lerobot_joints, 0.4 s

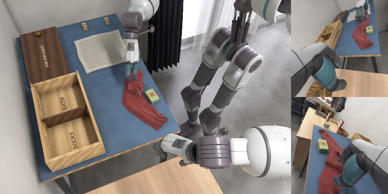R joints 1 47 -19 129 52 -52 -17, 421 -159 52, 9 12 -99, 59 79 15, 49, tips 22 25 153, 30 94 155, 6 95 154. L joints 21 64 -18 112 87 -64 -39, 529 343 149, 0 -1 -100, -46 89 0, 52, tips 21 -22 153, 30 -94 154, 6 -94 154. Torso joints 553. Camera 809 630 1038, -30 -51 -80, -86 50 0
{"right_j1.pos": 0.9, "right_j2.pos": 47.5, "right_j3.pos": -19.3, "right_j4.pos": 128.7, "right_j5.pos": 51.8, "right_j6.pos": -51.9, "right_j7.pos": -17.0, "right_grip.pos": 41, "right_thumb_x.pos": 21.6, "right_thumb_y.pos": 25.2, "right_thumb_z.pos": 153.2, "right_index_x.pos": 29.7, "right_index_y.pos": 93.5, "right_index_z.pos": 154.5, "right_middle_x.pos": 5.7, "right_middle_y.pos": 94.7, "right_middle_z.pos": 154.5, "left_j1.pos": 21.1, "left_j2.pos": 63.9, "left_j3.pos": -18.3, "left_j4.pos": 112.3, "left_j5.pos": 86.6, "left_j6.pos": -64.0, "left_j7.pos": -39.0, "left_grip.pos": 44, "left_thumb_x.pos": 21.4, "left_thumb_y.pos": -21.9, "left_thumb_z.pos": 153.1, "left_index_x.pos": 29.6, "left_index_y.pos": -94.2, "left_index_z.pos": 154.2, "left_middle_x.pos": 6.1, "left_middle_y.pos": -94.2, "left_middle_z.pos": 154.5, "t1.pos": 553.4}

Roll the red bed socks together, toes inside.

{"right_j1.pos": -3.4, "right_j2.pos": 50.6, "right_j3.pos": -18.4, "right_j4.pos": 127.3, "right_j5.pos": 52.6, "right_j6.pos": -49.7, "right_j7.pos": -18.7, "right_grip.pos": 40, "right_thumb_x.pos": 21.6, "right_thumb_y.pos": 25.9, "right_thumb_z.pos": 153.1, "right_index_x.pos": 30.1, "right_index_y.pos": 90.6, "right_index_z.pos": 154.5, "right_middle_x.pos": 5.7, "right_middle_y.pos": 91.0, "right_middle_z.pos": 154.4, "left_j1.pos": 21.1, "left_j2.pos": 63.7, "left_j3.pos": -18.6, "left_j4.pos": 112.0, "left_j5.pos": 86.6, "left_j6.pos": -64.1, "left_j7.pos": -39.1, "left_grip.pos": 44, "left_thumb_x.pos": 21.5, "left_thumb_y.pos": -21.7, "left_thumb_z.pos": 153.1, "left_index_x.pos": 29.6, "left_index_y.pos": -94.3, "left_index_z.pos": 154.2, "left_middle_x.pos": 6.1, "left_middle_y.pos": -94.4, "left_middle_z.pos": 154.1, "t1.pos": 554.5}
